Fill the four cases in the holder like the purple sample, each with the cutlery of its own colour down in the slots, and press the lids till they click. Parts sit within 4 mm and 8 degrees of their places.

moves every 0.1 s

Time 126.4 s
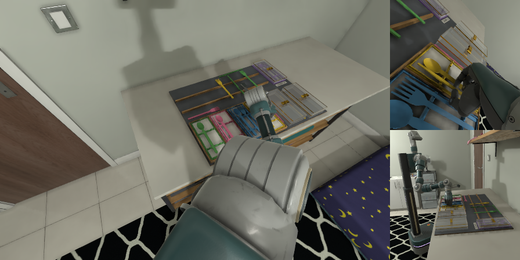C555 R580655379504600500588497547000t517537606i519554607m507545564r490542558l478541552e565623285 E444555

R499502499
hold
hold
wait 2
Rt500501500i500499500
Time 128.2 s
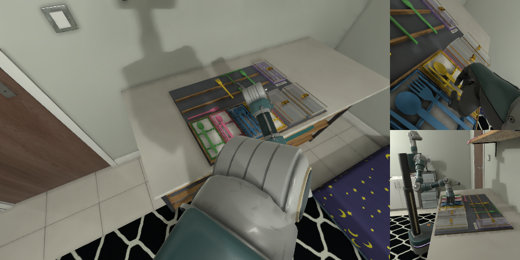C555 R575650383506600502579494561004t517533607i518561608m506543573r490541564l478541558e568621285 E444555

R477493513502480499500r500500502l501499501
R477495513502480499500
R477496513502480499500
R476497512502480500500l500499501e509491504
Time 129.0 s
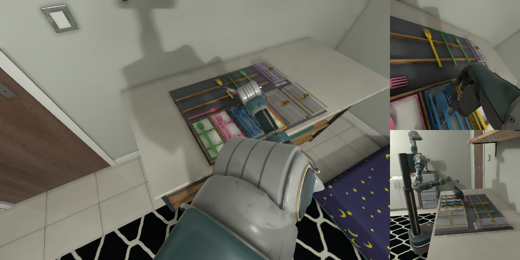C555 R556647394505599510533489594004t517533607i518561608m506543574r490540566l478539559e573616287 E444555

R478498513502480500500
R477499513503480500500
R477499512503480500500
R477500512503480500500e509485514
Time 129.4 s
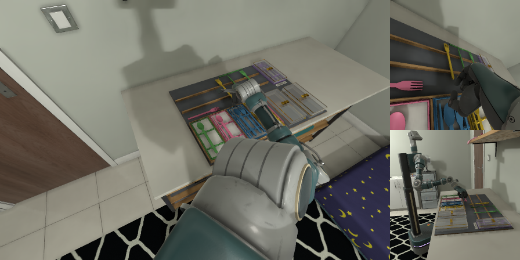C555 R546646399502599514505486599004t517533607i518561608m506543574r490540566l478539559e575612291 E444555

R477500513502480501500
R477501513502480501500
R477500513503481501500
R477502513503481501500
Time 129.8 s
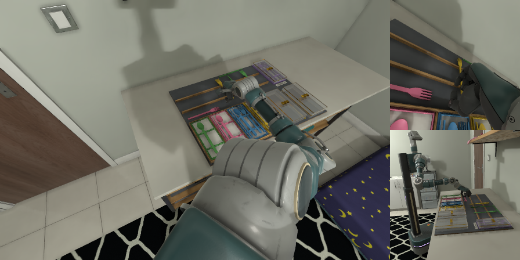C555 R537646405497599517478483596004t517533607i518561608m506543574r490540566l478539559e578606297 E444555

R478504512502481501500
R481507511502483501500
R485508508501487501500
R491506504501492501500
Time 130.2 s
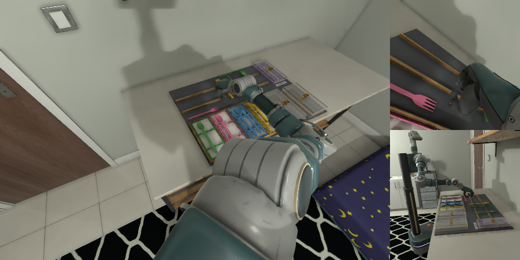C555 R530649409492598517458482589004t517533607i518561608m506543574r490540566l478539559e578601304 E444555

hold
hold
hold
hold
R500502499t500497500i499503500
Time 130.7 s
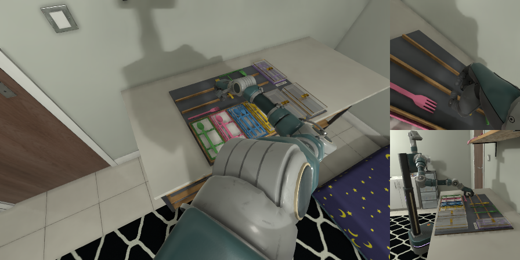C555 R529649410492598517457481588004t517533607i518561608m506543574r490540566l478539559e578600305 E444555

R499503499t500491500i499508500
R499504500t499487501i498513500
R499504500t498483503i498516503
R499504500t497484510i498517511
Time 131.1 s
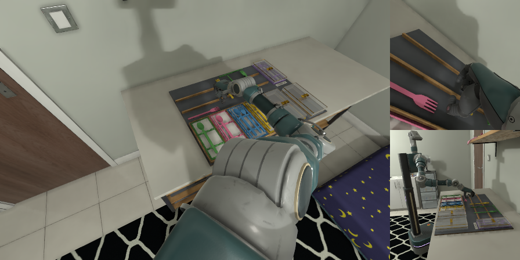C555 R529650410492598517457481588024t516520608i516575609m506543574r490540566l478539559e578601305 E444555

R499504500500501500500t498486514i499516516
R499503500t501490513i500509512
R499504500t503495507
R499507499t501499502
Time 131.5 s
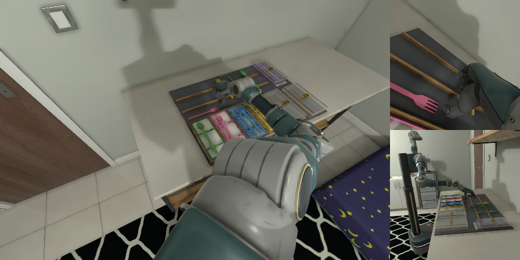C555 R529652410492598517458481589048t516504624i515591625m506543574r490540566l478539559e577601305 E444555

R499510499t501499501
R500509498
R499506499t499499500
R497503498
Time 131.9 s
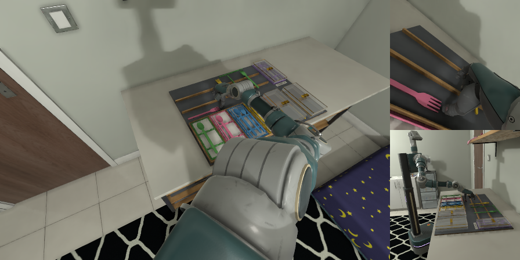C555 R529655410492598517458481589048t517504625i515590625m506543574r490540566l478539559e576603305 E444555

R494501497
R489501494t499500500
R484501492
R480501490
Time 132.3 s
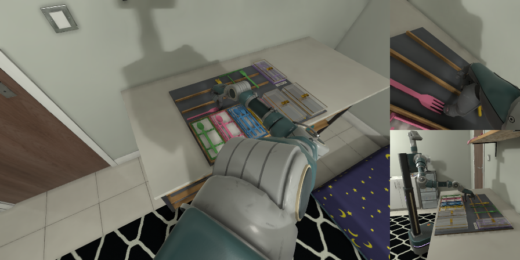C555 R525655408492598517458481589048t514503624i515590625m506543574r490540566l478539559e575604304 E444555

R479501489
R478501489t502500500
R478501489
R479501489t502500500
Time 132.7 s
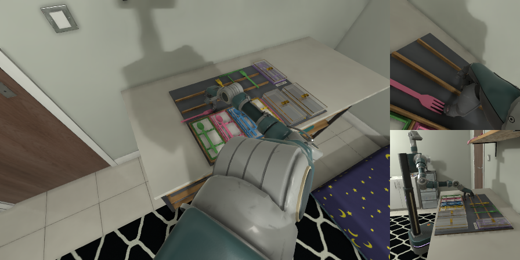C555 R517655404492598517458481589048t514504624i515590625m506543574r490540566l478539559e573608303 E444555

R479501490t503500500
R478501490
R479501490
R487501493
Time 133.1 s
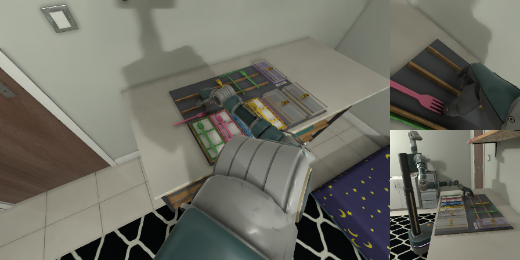C555 R508655401492598517458481589048t515504624i515590625m506543574r490540566l478539559e569612302 E444555

hold
R500500499
R502498500t502499500
R502493500
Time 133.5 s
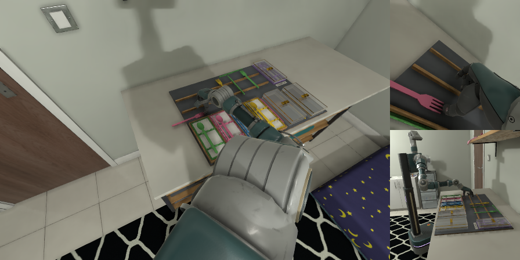C555 R507655400492598517458481589048t516504624i515590625m506543574r490540566l478539559e569612302 E444555

R502488500t500499500
R501484500t499500500
R501483500t498500500
R500488500
